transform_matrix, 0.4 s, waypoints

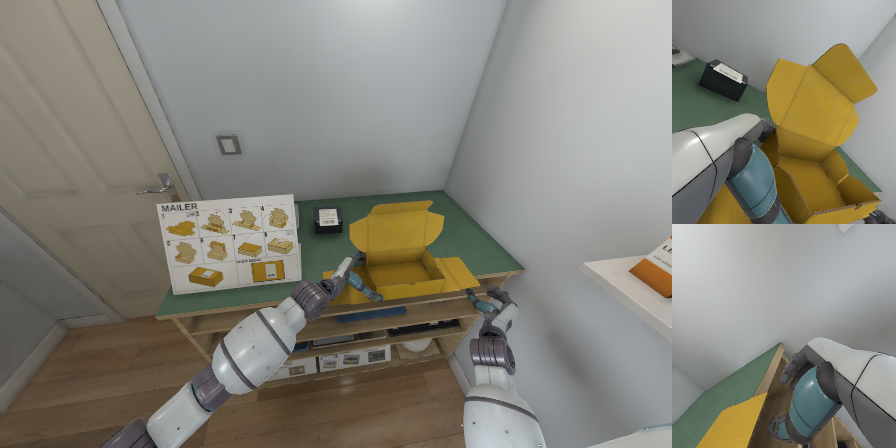R 521 -605 849, 94 -13 -31, -12 -99 4, 56, tips 21 20 153, 30 96 155, 5 97 155. L 607 -230 916, -8 -91 -41, -100 10 -2, 119, tips 21 23 145, 30 -146 142, 7 -142 149. Base. Camera 151 -15 1529, 77 -14 -62, -18 -98 0
right matrix: 0.311 -0.121 0.943 0.521 0.000 -0.992 -0.128 -0.605 0.950 0.040 -0.309 0.849; gripper: 0.056; thumb: 0.021 0.020 0.153; index: 0.030 0.096 0.155; middle: 0.005 0.097 0.155
left matrix: -0.055 -0.995 -0.083 0.607 -0.402 0.098 -0.910 -0.230 0.914 -0.016 -0.406 0.916; gripper: 0.119; thumb: 0.021 0.023 0.145; index: 0.030 -0.146 0.142; middle: 0.007 -0.142 0.149
base: 0.000 0.000 0.000

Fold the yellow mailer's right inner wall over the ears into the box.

right matrix: 0.320 -0.096 0.942 0.539 0.007 -0.995 -0.104 -0.606 0.947 0.040 -0.318 0.889; index: 0.029 0.097 0.155; middle: 0.006 0.096 0.155
left matrix: -0.046 -0.995 -0.089 0.607 -0.404 0.100 -0.909 -0.230 0.914 -0.006 -0.407 0.913; thumb: 0.022 0.002 0.152; index: 0.030 -0.140 0.145; middle: 0.005 -0.127 0.152
